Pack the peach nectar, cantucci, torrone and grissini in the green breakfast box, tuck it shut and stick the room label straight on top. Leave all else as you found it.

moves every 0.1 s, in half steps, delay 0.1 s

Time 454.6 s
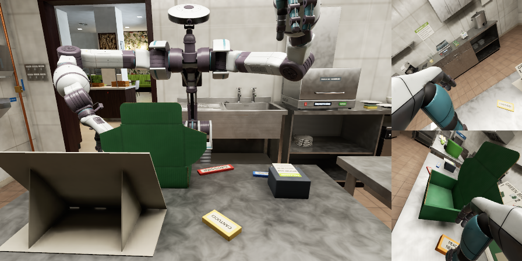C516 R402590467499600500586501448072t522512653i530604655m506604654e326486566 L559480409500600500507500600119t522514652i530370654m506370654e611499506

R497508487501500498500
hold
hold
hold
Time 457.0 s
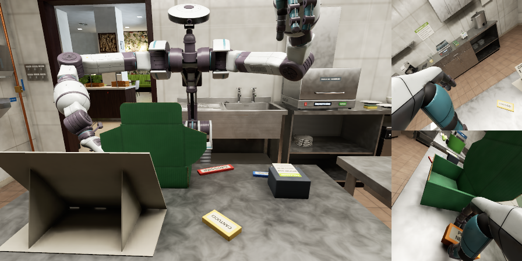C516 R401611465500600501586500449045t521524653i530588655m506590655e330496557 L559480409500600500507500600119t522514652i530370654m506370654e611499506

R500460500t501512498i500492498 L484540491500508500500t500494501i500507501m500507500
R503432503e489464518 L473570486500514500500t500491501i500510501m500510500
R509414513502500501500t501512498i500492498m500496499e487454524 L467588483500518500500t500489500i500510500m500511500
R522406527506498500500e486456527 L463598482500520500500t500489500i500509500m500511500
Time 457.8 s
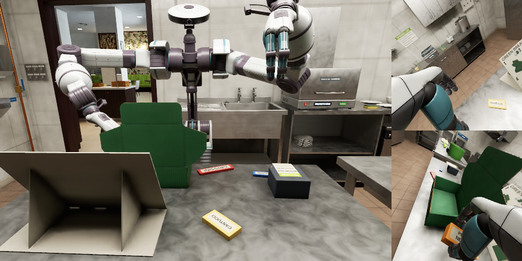C516 R408584474500600505587503451042t521525653i530587654m506588654e326484565 L547509404500600500527500596087t521495653i530388655m506388654e609514507

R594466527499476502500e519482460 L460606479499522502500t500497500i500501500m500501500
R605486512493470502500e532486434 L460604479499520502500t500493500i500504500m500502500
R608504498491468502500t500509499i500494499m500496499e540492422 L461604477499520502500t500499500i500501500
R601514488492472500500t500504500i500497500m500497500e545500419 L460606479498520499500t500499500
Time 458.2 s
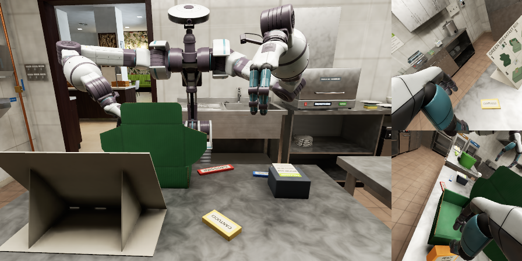C516 R426578478498600503594503466026t522536651i530579653m506585653e329480559 L539530400500600501541499591081t522491653i530390655m506390654e606524508

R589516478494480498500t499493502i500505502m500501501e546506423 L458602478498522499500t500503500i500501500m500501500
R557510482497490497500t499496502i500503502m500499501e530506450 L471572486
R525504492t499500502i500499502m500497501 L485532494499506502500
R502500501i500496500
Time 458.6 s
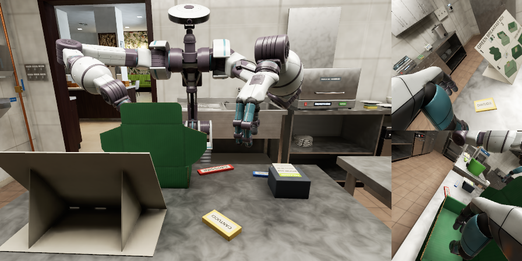C516 R441581474498600500597502478029t521533653i530582655m506583654e338480544 L532548396500600501552499586082t521493653i530391655m506390654e601532508

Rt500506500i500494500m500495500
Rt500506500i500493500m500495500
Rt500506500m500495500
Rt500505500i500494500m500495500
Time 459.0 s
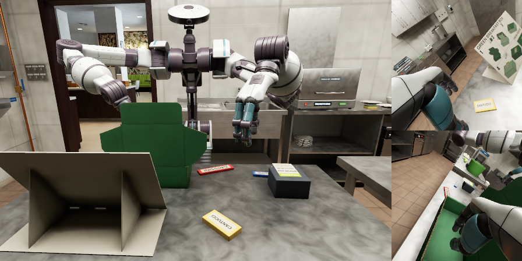C516 R441581475498600499597501478016t521540654i530574655m506577655e338480544 L532547397500600500552500586082t521493653i530391655m506391654e601532509

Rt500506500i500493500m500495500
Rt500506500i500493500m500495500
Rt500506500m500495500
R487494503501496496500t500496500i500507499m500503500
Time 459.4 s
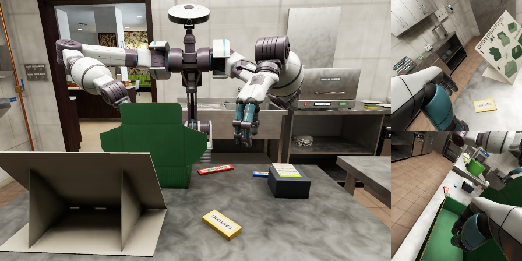C516 R441581474498600499597501478002t521547654i530567655m506571655e338481544 L532547396500600500552500586082t521493653i530391655m506391654e601532509

R462484502501492488500t500491500i500512500m500508500
R431478504503486480500t500487500i500517501m500511500
R404478509503478474500t500488500i500513500m500511500e454546577
R394490517503472474500t500488499i500511499m500511500e462544571
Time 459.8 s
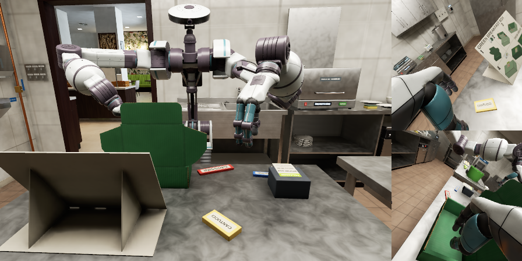C516 R433578475507600501599493485022t521538654i530580656m506579655e333485551 L533547396500600500552500586082t521493653i530391655m506391654e601532509

R396512524501470473500t500490499i500508499m500510500e472542559
R414538527500470475500m500506500e483542539
R437562525498472477500e495544517
R460568518499478481500e504542499
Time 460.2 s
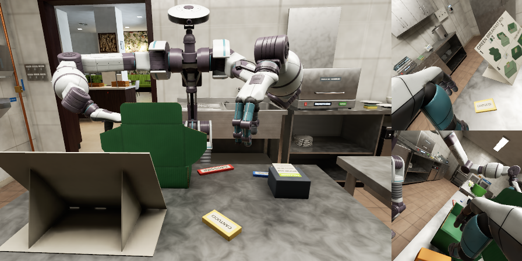C516 R415581481525597503597475504043t521527653i530590655m506590655e327494564 L532547397500600500552500586082t521493653i530391655m506391654e601532509

R474564514498484483500e507536489
R485548510501488490500
R494526507
R500502500500498500500
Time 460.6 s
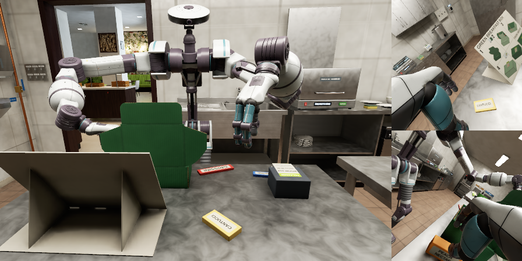C516 R410592484535594506592465515044t521526653i530590655m506590655e328501563 L532548396500600501552500586082t521493653i530391655m506391654e601533509

hold
hold
hold
hold
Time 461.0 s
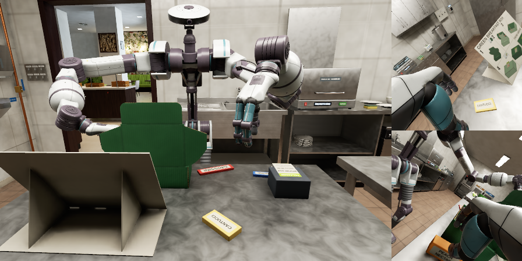C516 R411592484535594506592465515044t521526653i530590655m506590655e328501563 L532547397500600500552500586082t521493653i530391655m506391654e601533508

hold
R499500498
hold
hold
hold
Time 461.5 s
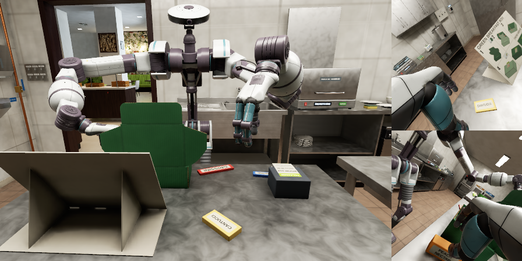C516 R410592483535594506592465515044t521526653i530590655m506590655e328501562 L532547396500600500552500586082t521493653i530391655m506391654e601532508

R502524501
R504546501
R506554502
R502544499
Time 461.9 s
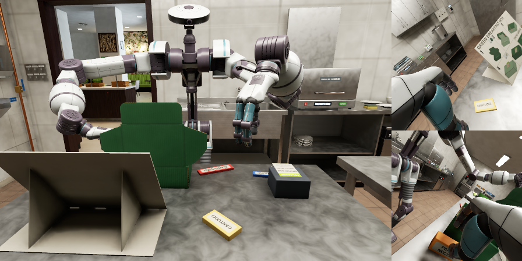C516 R411598484535594506592465515044t521526653i530590655m506590655e329503561 L532547397500600500552500586082t521493653i530391655m506391654e601532508

R502536499
R500532500t500501501i500498500m500498500e507508489
R502530501t500505501i500495500m500495500e507506489
R500528500t500505500m500495500
